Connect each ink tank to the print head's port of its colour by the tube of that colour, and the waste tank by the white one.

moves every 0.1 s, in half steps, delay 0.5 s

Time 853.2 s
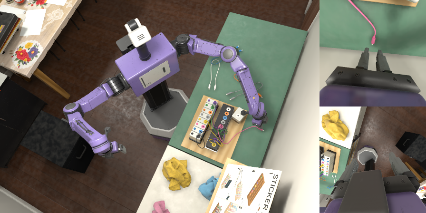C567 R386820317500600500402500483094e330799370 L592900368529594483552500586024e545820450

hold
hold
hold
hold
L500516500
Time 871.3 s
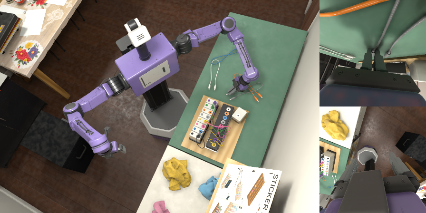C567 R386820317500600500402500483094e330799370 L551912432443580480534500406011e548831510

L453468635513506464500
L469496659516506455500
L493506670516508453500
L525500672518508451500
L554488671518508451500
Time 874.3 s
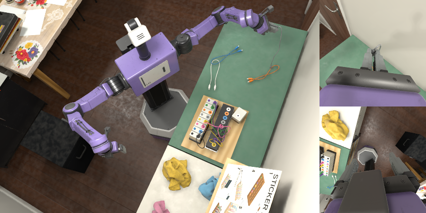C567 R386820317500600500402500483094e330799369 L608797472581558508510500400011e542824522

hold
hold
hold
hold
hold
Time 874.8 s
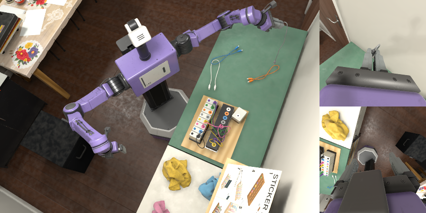C567 R386820317500600500402500483094e330799370 L609786468583554508510500400011e546822513

hold
hold
hold
hold
hold
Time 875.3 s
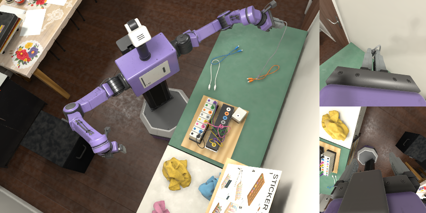C567 R386820317500600500402500483094e330799370 L609786468584554508510500400011e546822513

hold
hold
hold
hold
hold
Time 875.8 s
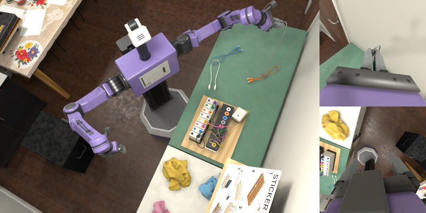C567 R386820317500600500402500483094e330799370 L609786468584554508510500400011e546822513

hold
hold
hold
hold
hold
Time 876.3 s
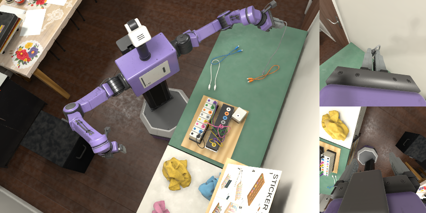C567 R386820317500600500402500483094e330799370 L609786468584554508510500400011e546822513

hold
hold
hold
hold
hold
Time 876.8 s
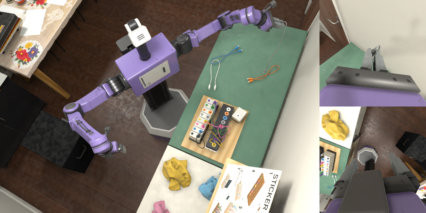C567 R386820317500600500402500483094e330799370 L609786468584554508510500400011e546822513

hold
hold
hold
hold
hold
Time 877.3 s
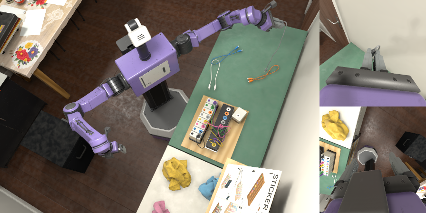C567 R386820317500600500402500483094e330799370 L609786468584554508510500400011e546822513

hold
hold
hold
hold
hold
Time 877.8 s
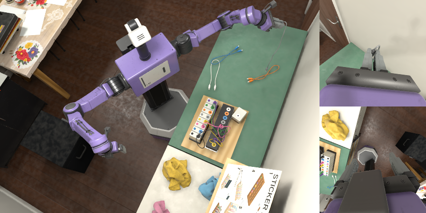C567 R386820317500600500402500483094e330799370 L609786468584554508510500400011e546822513

hold
hold
hold
hold
hold
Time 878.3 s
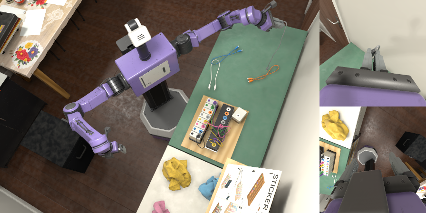C567 R386820317500600500402500483094e330799370 L609786468584554508510500400011e546822513

hold
hold
hold
hold
hold
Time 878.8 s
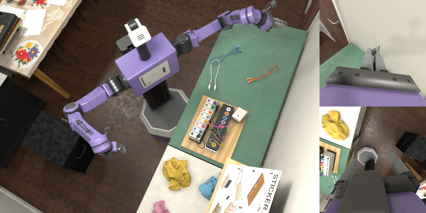C567 R386820317500600500402500483094e330799370 L609786468584554508510500400011e546822513

hold
hold
hold
hold
L494512473
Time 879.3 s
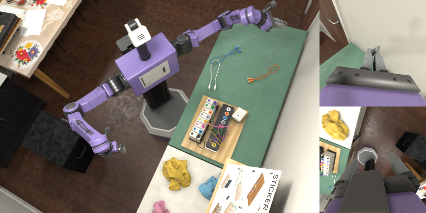C567 R386820317500600500402500483094e330799370 L609786468584554508510500400011e546822513

L485526443500504500500
L477546401500514500500
L470562370501526501500
L465584356500540503500
L462600355500548503500
L460620368500554503500
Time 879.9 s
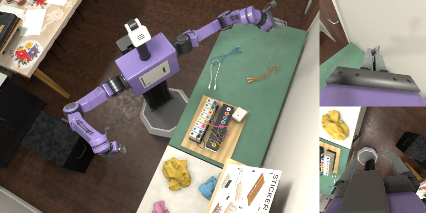C567 R386820317500600500402500483094e330799370 L609787465584554508509500400011e547822513

L458634381500556503500
L451644393500558503500
L442646401500556503500
L423636408500548503500
L404622414500536503500
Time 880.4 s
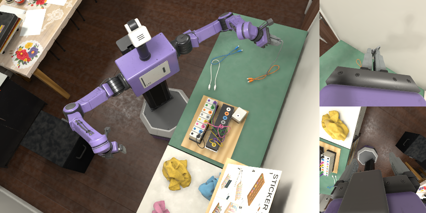C567 R386820317500600500402500483094e330799370 L604800443584554493491500400011e547823512

L386604415
L373586416
L361574414
L352564416500502500500
L342560417
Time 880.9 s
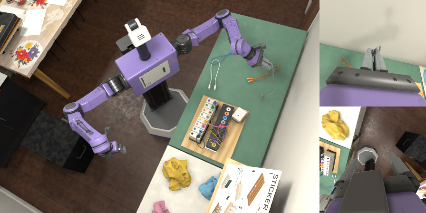C567 R386820317500600500402500483094e331799370 L594825424576555466459500409011e543826520

Re499500501 L332556421e543510355
L325556422e535516329
L318556426
L313554433
L308554443e479446294
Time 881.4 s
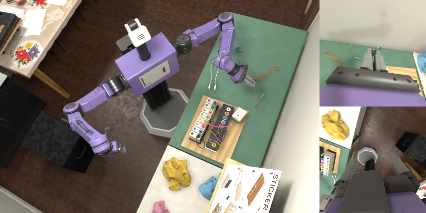C567 R386820317500600500402500483094e330799370 L570841408573556461453500412011e549826507

L309552455e448390295
L313552465e410342302
L327558475e374334317
L346566484
L391580497
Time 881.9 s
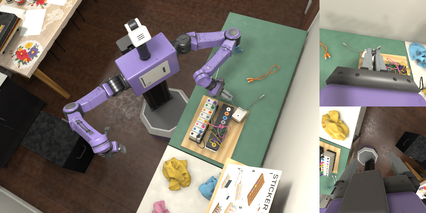C567 R386820317500600500402500483094e330799370 L537852394573556461453500412011e553827473

L437590509
L477582516
L501566516e497534479
L508546512
L507528507
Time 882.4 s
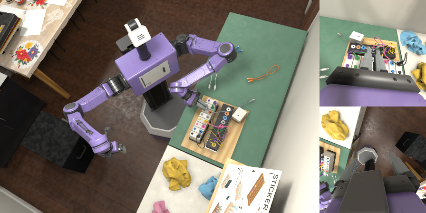C567 R386820317500600500402500483094e330799370 L502864387573555461452500412011e533802439

L504516504
hold
hold
hold
hold
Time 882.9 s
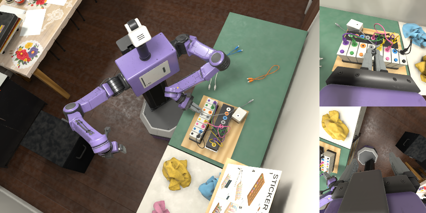C567 R387820317500600500402500483094e330799370 L500876389573556461453500412011e530806434

hold
hold
L506510497
L514520492
L530524486
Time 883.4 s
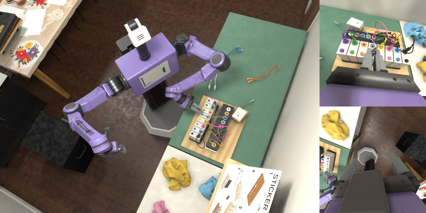C567 R386820317500600500402500483094e330799370 L500877390573556461452500412011e530807434

L543518476
L553510472e544540536
L553506472
L542504478
L529506484
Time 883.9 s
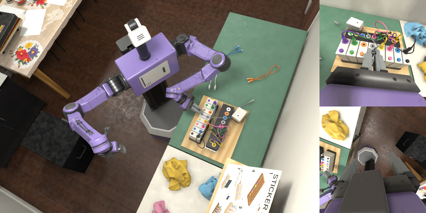C567 R386820317500600500402500483094e330799370 L501879389573556461452500412011e531809434

L516506491
L507508496499500499500
L503510497
L500514500
L500516500499500501500
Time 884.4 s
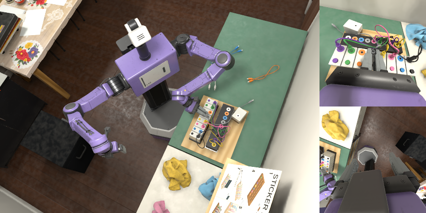C567 R386820317500600500402500483094e330799370 L510881384573556461452500412011e538815440

L500518500500500503500
hold
hold
hold
hold
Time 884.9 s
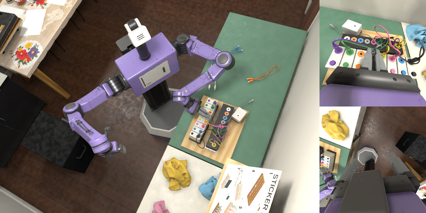C567 R386820317500600500402500483094e330799370 L511882384574555460452500412011e538816439

L503524500504500504500
L503534500504500507500e507530505
L503540500505500509500
L503540500
L503536500
hold
